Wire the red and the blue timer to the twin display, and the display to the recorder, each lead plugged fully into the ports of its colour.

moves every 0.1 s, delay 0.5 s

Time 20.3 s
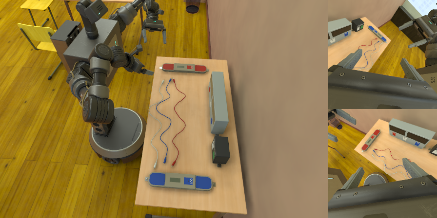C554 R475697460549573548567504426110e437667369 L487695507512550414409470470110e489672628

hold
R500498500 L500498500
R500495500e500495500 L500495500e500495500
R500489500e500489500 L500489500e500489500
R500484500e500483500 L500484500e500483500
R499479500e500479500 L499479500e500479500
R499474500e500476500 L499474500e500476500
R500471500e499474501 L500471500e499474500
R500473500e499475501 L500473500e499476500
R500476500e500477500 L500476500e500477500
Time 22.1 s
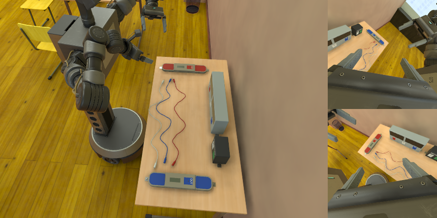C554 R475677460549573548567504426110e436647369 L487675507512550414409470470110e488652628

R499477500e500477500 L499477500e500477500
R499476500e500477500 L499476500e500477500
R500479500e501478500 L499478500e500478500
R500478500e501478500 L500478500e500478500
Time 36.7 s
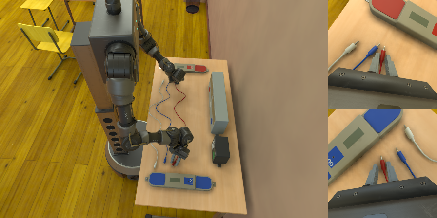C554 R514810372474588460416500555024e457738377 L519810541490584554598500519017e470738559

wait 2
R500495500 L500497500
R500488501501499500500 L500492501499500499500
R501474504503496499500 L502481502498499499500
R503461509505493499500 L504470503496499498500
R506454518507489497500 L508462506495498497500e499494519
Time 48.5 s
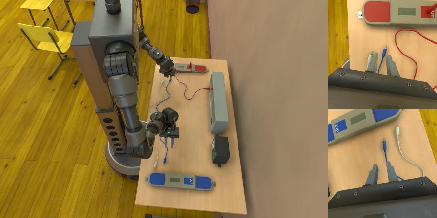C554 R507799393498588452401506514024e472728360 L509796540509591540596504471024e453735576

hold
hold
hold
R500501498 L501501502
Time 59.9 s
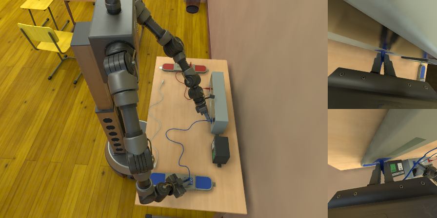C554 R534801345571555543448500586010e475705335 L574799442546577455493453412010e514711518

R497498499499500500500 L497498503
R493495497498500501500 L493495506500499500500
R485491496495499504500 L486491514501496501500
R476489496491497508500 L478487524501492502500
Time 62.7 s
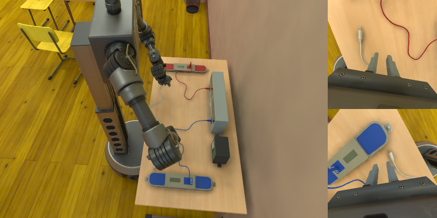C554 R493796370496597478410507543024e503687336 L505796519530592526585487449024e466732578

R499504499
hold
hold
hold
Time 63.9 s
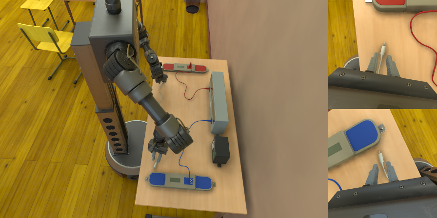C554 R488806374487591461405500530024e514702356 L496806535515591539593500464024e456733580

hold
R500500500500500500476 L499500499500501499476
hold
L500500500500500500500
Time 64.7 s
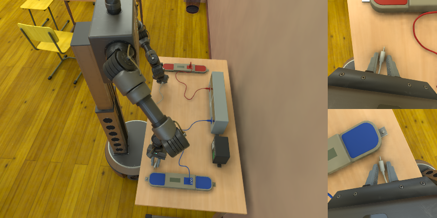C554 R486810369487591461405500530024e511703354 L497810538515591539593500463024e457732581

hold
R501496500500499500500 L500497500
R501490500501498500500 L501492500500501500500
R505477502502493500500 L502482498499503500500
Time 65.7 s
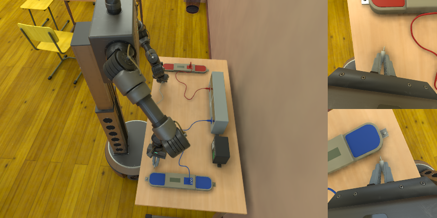C554 R487806370489592461403499526010e511701352 L498807537516591538592500462010e456732582

R523489511505480501500 L524487476498516499500
R524492511504480500500 L524490476498515499500
R525493511504480500500 L524492475497515499500
R525495511503480500500 L525493474497515498500
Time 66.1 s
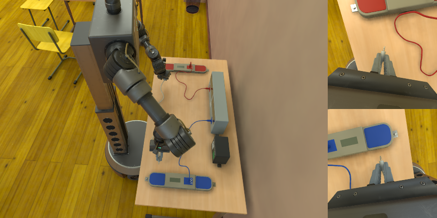C554 R492796372494594465400496506010e515692349 L502797533521592533586499450010e455732582

R525496511503480499500e506490500 L525495474498516498500
R525497512502480498500 L526496474498515498500
R526498512502480498500 L526498474498515499500
R526499512502480498500 L526499474498515499500
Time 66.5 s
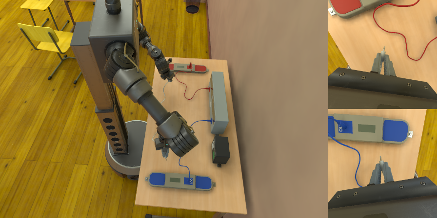C554 R503790377502596472403495476010e517687348 L512790523528593524573496431010e458734576

R527499512501479498500e499497497 L527499473498516498500
R527500512500479498500e496502497 L527500473498516498500
R528501512500479497500e498501499 L527501473499515498500
R528502512500480497500e501499501 L529502473499515498500
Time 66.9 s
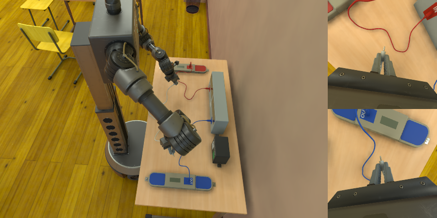C554 R512789381510597477413497450010e519683348 L522788512534593514557492418010e463736570

R529502512499480496500 L529504473498515498500
R529503513498480496500 L530505472498515498500
R530504513498480496500 L531507472498515498500
R531506513498480496500 L532509473499515497500
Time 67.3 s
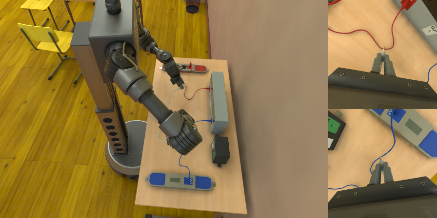C554 R523788386518597482430500428010e520682347 L533788502538593505538489408010e468737563

R533508513497480495500 L533511474498515498500e529489483
R535512512496480494500e505508511 L533514477498513498500e527489481
R537515512496481494500e504511512 L531516480498510499500
R533517509497486496500e504512513 L524515487499506499500
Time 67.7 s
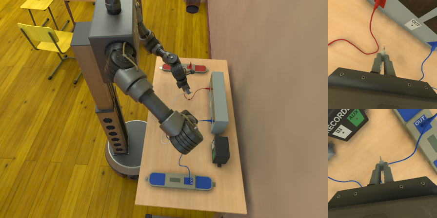C554 R534789391527595487452501412010e521682348 L544789491540592495518487403010e478736556

R528516506498491497500 L516512493500503499500
R516511502 L508508498
R507506501499498499500 L504504500500501500500
hold
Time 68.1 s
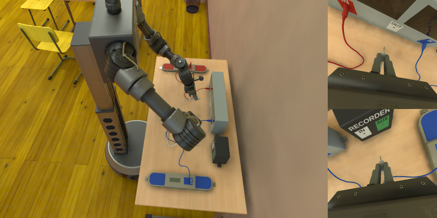C554 R547793396536593491478499403010e524683352 L557794481540590486499485401010e490732549

hold
hold
R507500499 L507500499
R514500499 L513500499
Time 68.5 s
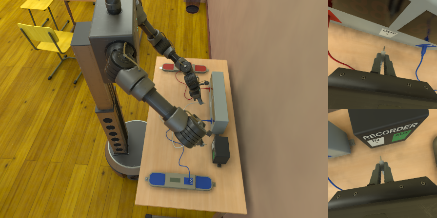C554 R558799398540591494492497400010e525687357 L564799478540590483493485401010e496729544

R518499499 L517499498
R517499500 L516500499
R513500500 L514499499
R510500500 L510499499
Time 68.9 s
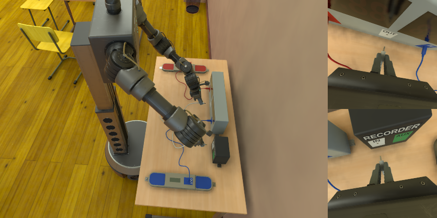C554 R558799398541591494492496400010e525688358 L565799477540590482492484402010e496729544

R508500499 L507500500
R508499499 L508500499
R510499499 L510500499
R514499499 L514499499
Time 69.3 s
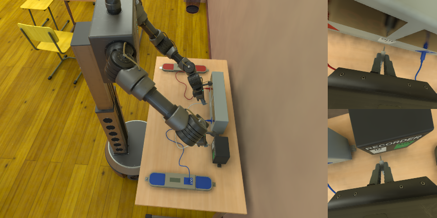C554 R564799398541591494492496400010e527687359 L570799477540590483492484402010e500726541

R521499499 L520499498
R525500498 L525499498
R524500499500501498500 L524499498
R523500498
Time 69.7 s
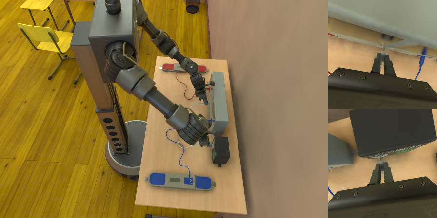C554 R568799398541591493492496400010e528687361 L574799477540590483492484402010e503725539

hold
hold
hold
R524500498 L520499498
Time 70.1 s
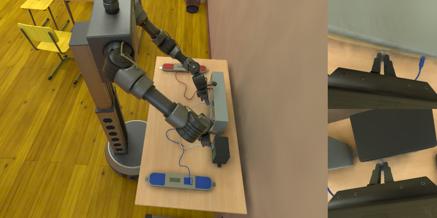C554 R570799397538592494493496400010e529687362 L576799477538591483492485401010e506722535

R527500498
hold
R527500498
hold
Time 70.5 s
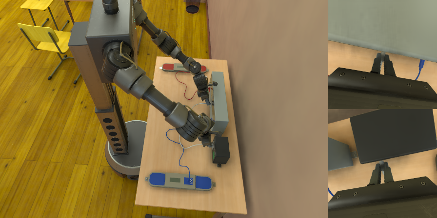C554 R570799397538592494493496400010e529687363 L577799477537591483491485401010e507721534

hold
R513500500 L509499499
R500500501e497498493 L500499500
R498500501 L498499500
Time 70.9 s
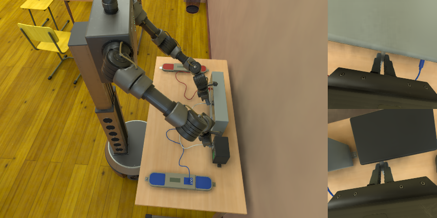C554 R571799397537593494493496400010e529687363 L577799477537591483491485401010e507721533

R498500501 L498499500499499498500
hold
hold
R500500500500500500500 L500500500500500500500 B500500500
hold
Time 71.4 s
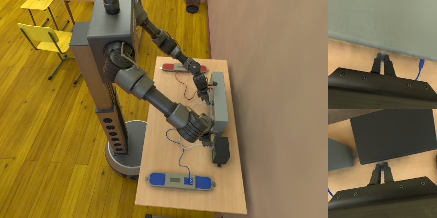C554 R571799397538592493492496400010e529687362 L577799476538591483492485401010e505723536

hold
hold
R500500500500500500512 L500500500500500500512
hold
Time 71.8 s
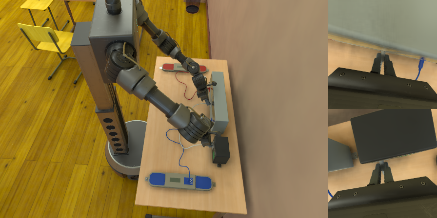C554 R571799397541591493492496400010e529687362 L577799476540590483493484402010e504724537

hold
hold
R499499500500500500512 L499499500500500500512
R497495501 L497495501
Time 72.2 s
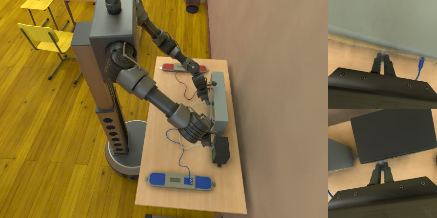C554 R571799397541591493492496400010e529687362 L577799476540590482493484402010e504724537

R493489502501500500516 L493490503500500500516
R487480503 L487480505
R480472503500500500512 L481472506500500500512
R475465504 L474466507
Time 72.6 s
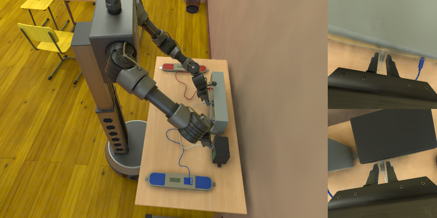C554 R571799397541591493492496400022e529687362 L577799476540590482493484402022e504724537

R470463504 L470464508
R471468503 L472469508
R477477503 L478476506
R487487501e500493497 L486487504
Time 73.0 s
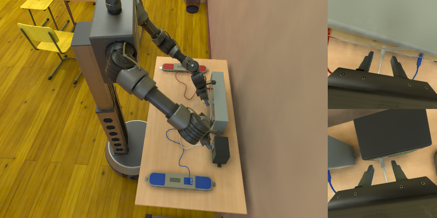C554 R568796398540591494492497400050e528684359 L574796477540590482492484402050e503725541

Re502495500 Le492505498
hold
L500500500500500500500
L500500500
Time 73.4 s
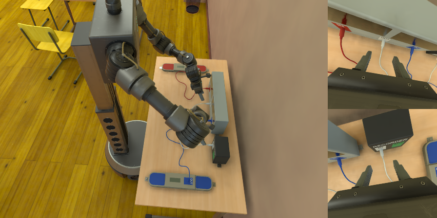C554 R559783399541591493492497400060e526678352 L565784480540590482492484402060e495729547

hold
hold
hold
hold
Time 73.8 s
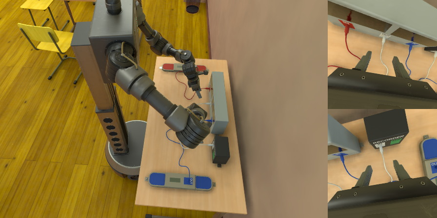C554 R554779400541591493492497400060e526676351 L560779481540590482492484402060e492732547

hold
hold
hold
hold
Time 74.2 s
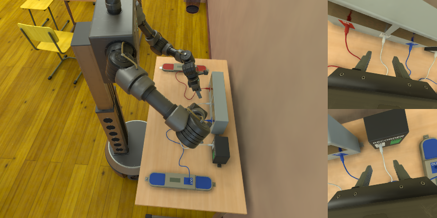C554 R554779400541591493492496400060e526676351 L560779481540590482492484402060e492731547

hold
hold
hold
hold
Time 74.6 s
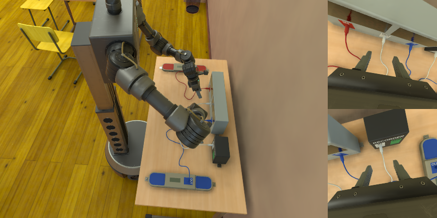C554 R554779400541591493492496400060e526676351 L560779481540590482492484402060e492731547

hold
hold
hold
hold
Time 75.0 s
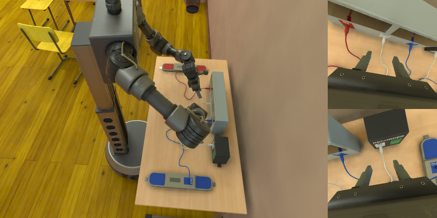C554 R554779400541591493492496400060e526676351 L560779481540590482492484402060e492731547

done
